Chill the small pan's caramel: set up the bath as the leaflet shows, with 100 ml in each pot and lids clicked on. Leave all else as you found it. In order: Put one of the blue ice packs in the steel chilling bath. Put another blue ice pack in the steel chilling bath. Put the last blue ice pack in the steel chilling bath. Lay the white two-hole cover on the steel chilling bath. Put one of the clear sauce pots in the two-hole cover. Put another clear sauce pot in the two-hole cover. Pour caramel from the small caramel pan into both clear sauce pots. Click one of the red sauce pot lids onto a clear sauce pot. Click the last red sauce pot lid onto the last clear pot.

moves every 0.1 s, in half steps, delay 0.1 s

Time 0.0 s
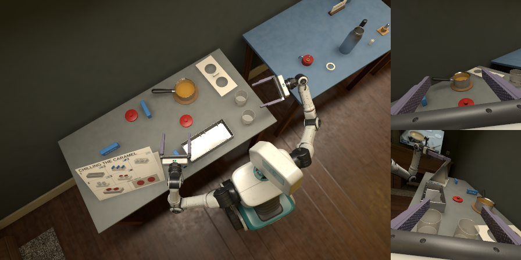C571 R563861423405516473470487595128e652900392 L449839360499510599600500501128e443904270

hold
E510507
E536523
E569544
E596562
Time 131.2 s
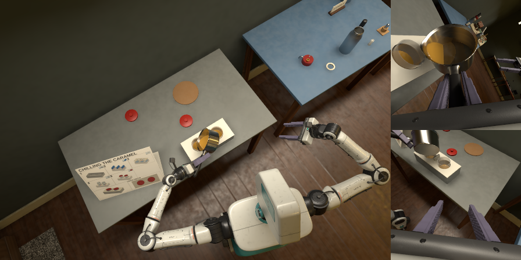C571 R591844362439575527541500591063e686822299 L490863336572537558550414493027e422827225

L499496504505502505500
L496496509506504511500
L490494516506504518500
L487492522508506520500
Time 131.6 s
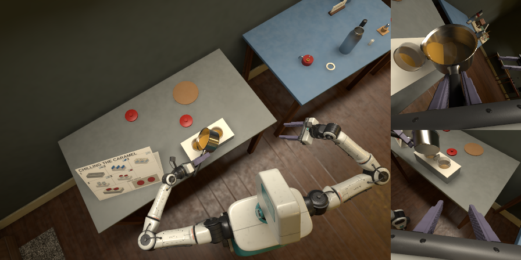C571 R591844362439575527541500591063e686822299 L489863337571541557556417491027e422828226

L486490526510508527500
L483490529511508533500
L479492532513508536500
L479492532513508534500
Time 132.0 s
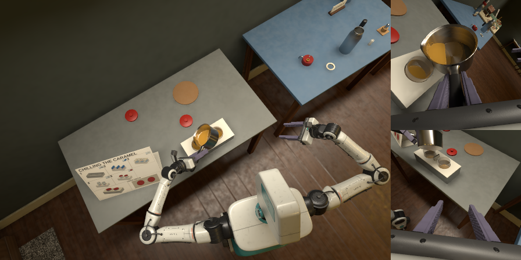C571 R591844362439575527541500591063e686822299 L485862342563554556572433484027e422834232

L479496530513508534500
L481498529513510534500
L481502529515510534500
L479504530515508534500
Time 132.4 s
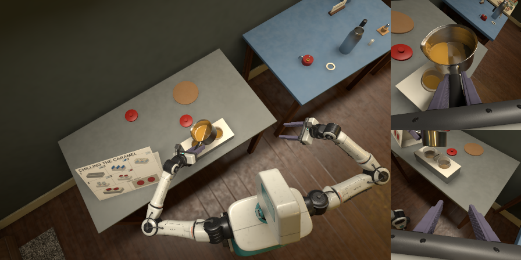C571 R591844362439575527541500591063e686822299 L481862349551565556586456474027e422838242

L480506526515508534500
L482506525515510534500
L484506519516514530500
L483504513513516525500
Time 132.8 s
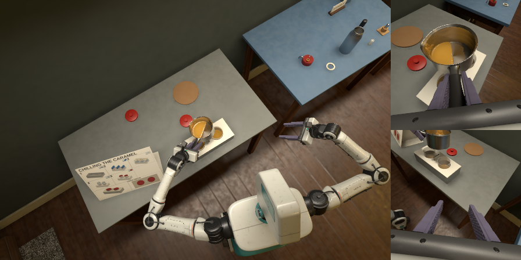C571 R591844362439575527541500591063e686822299 L477864355536572559592483465027e423840249

L485502503510520519500
L487500495509526514500
L485498484507530508500
L485494476503534503500
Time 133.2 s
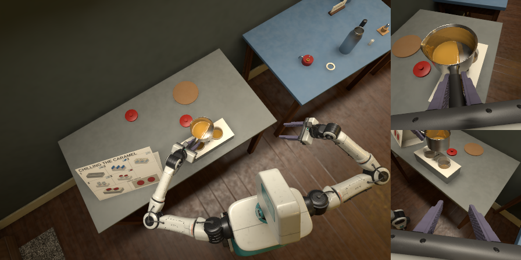C571 R591844362439575527541500591063e686822299 L473865355537573557585498448027e424840250

L486490470504536501500
L489488467504536501500
L490490469504530501500
L491492476502526500500
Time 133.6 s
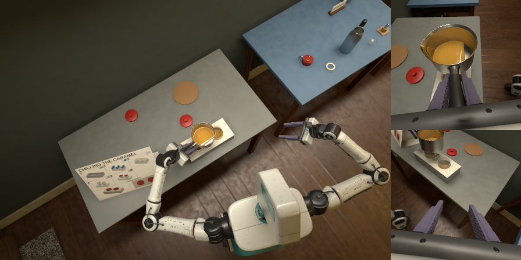C571 R591844362439575527541500591063e686822299 L470864348551573546568499426027e423839247

L494494480502520498500
L497494487502514498500
L497496493
hold
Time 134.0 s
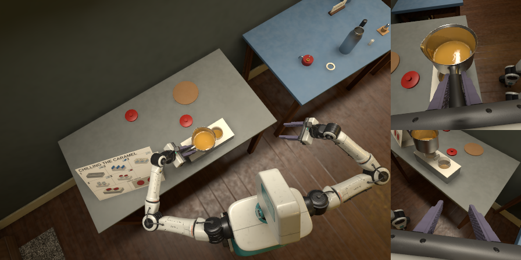C571 R591844362439575527541500591063e686822299 L469863344556573539557499418027e423838248

hold
hold
L500496498501500496500 B503500493
B508500479
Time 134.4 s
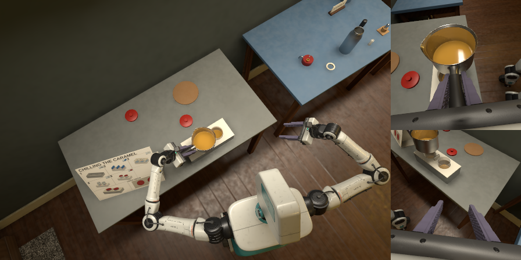C571 R591844362439575527541500591063e686822299 L469863344556573539557499418027e423838248

L502498502 B513500463
R504502503 L503498505 B517499449
L504498503 B521499439
R504500498 B523498432
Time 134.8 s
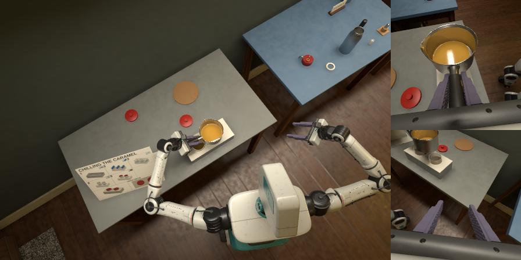C571 R605844363443575535552500585063e690822291 L481863361561573531547499412027e423839267

L502496502502502498500 B524498430
B523498431
B521499437
B518499447
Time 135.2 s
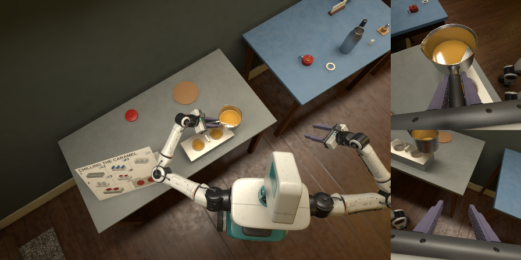C571 R628844361452575546569500573063e696822272 L507863385566573517526499403027e431839305

L498496498 B514500459
R498500498 L498496498502498498500 B508500473
B504500489
R496498499 L495496497 B507500499
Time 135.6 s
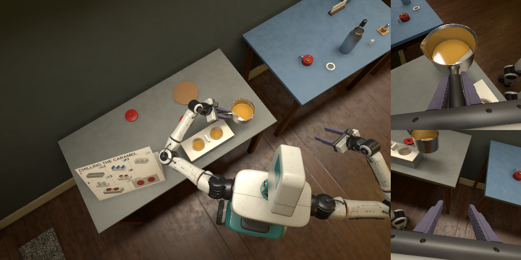C571 R640844358457575551576500565063e698822260 L522863395567573510516499401027e439839327

B518500502
B533500502
B545500501
B554500501
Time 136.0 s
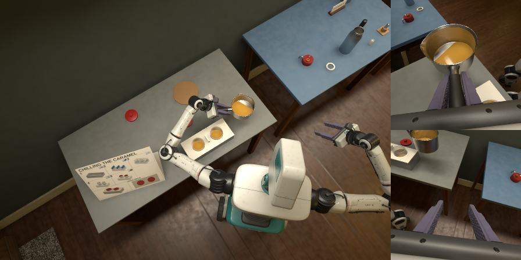C571 R641844368457574551576500565063e699822268 L523863404567573511517500401027e440838334

B560500502
B562500502
B561500502
B557500501
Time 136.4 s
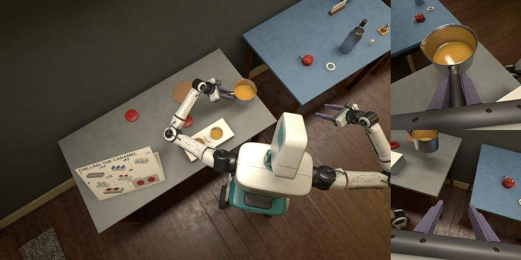C571 R645844394456575550576500565063e704822294 L527863430567573511517499401027e444839358

B550500501
B540500501
B528500501
B515500501
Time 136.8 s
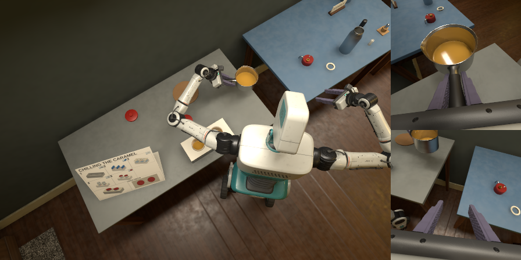C571 R649844415456575550575500566063e708822316 L530864450567573511517499402027e448839380

hold
hold
hold
hold
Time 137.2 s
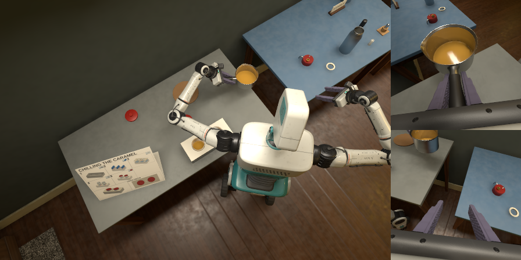C571 R649844416456575550575500566063e709822320 L530863452567573511518499402027e449839383

hold
hold
hold
L479502498502498498500
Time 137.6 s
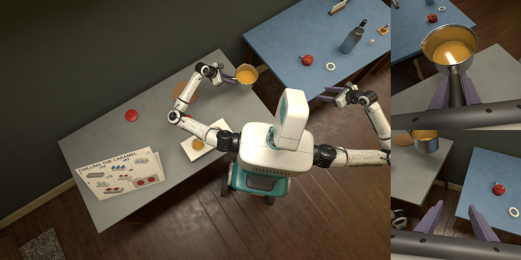C571 R649844417456575550575500566063e709822320 L530863452567573511518499402027e448839383

L454510498502496498500
L427516495500494498500
L409522495500494498500
L401524497502492498500
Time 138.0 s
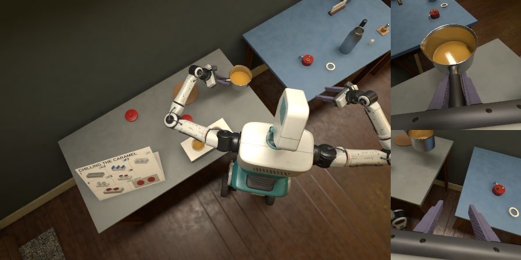C571 R649844417456575550575500566063e709822320 L519866451567573513521499402027e444836377

L401524495500492500500
L403522495500492500500
L403524495500492500500
L401526495500490500500
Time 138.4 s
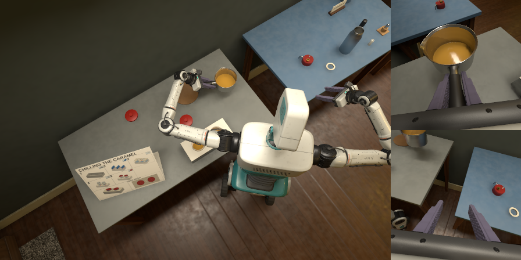C571 R649844417456575550575500566063e709822320 L497872450567573517526499403027e438827366

L403524495500492498500
L403522495502492498500
L403524495502492500500
L401524495500492500500
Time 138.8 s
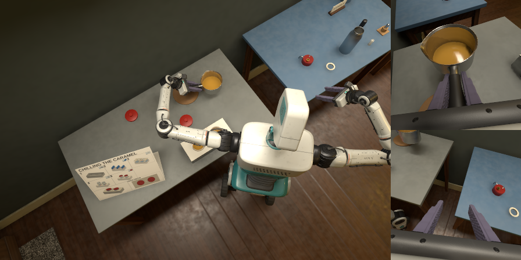C571 R649844417456575550575500566063e709822320 L476878449566572522532499405027e437819360

L403524495500492500500
L403526497500490500500
L405526496500492498500
L409526495502492498500
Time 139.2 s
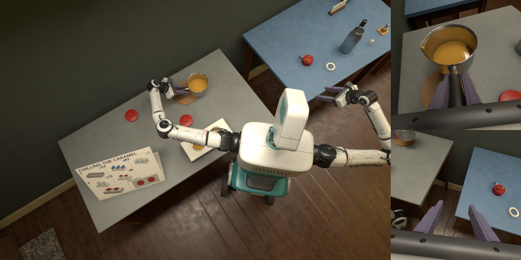C571 R649844417456575550575500566063e709822320 L454884448564573525538499407027e437820361

L416528498502492500500
L432534496500494500500
L455540500500496498500
L478540501
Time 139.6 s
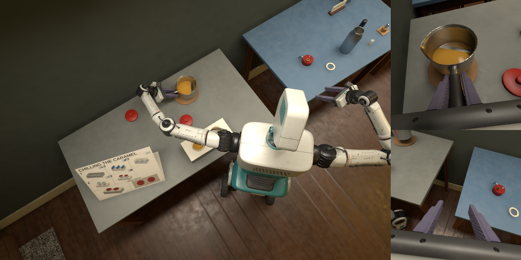C571 R649844417456575550575500566063e709822320 L437891447563572529542499409027e439831367

L494532499
L500524498
L500516500
L502506502
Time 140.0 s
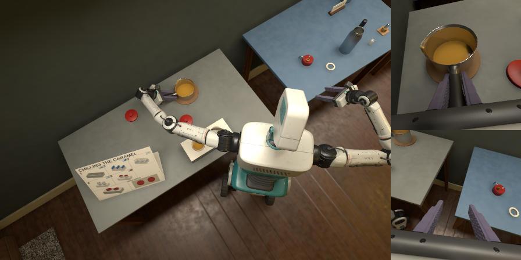C571 R649844417456575550575500566063e709822320 L435898446562573529543499410027e442836372

hold
hold
L502502500500500502529
hold
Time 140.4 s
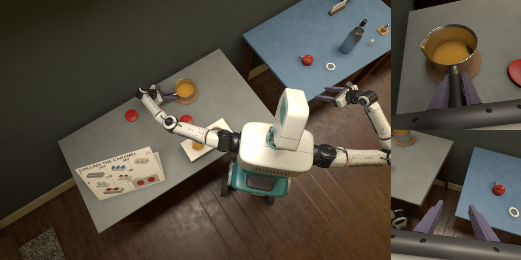C571 R649844417456575550575500566063e709822320 L435899447562573529543499410027e442837373

hold
hold
hold
hold
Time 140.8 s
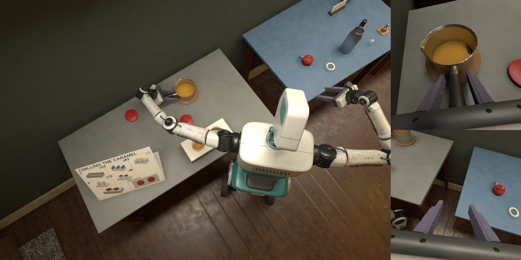C571 R649844417456575550575500566063e709822320 L435899447562573529543500410056e442836372

L495486497
L482460492
L475432489
L480412492
